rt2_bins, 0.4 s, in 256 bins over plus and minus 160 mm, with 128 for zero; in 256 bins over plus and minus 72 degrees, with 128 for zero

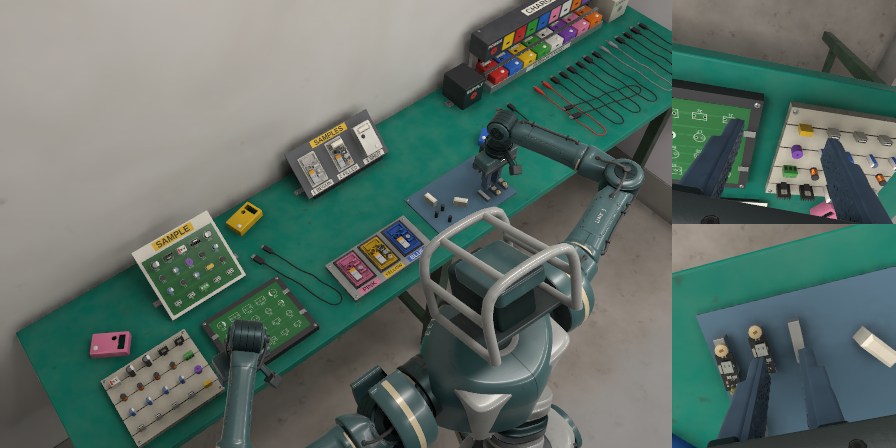R 425 -442 62, -1 1 -100, 1 100 1, 23. L 344 392 133, 22 13 -97, -1 99 14, 60. Base. Camera -282 543 1474, 49 -33 -81, -60 -80 -3

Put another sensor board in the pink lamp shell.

0 127 116 115 128 128 128 201 128 128 128 128 128 128 115 128 128 128
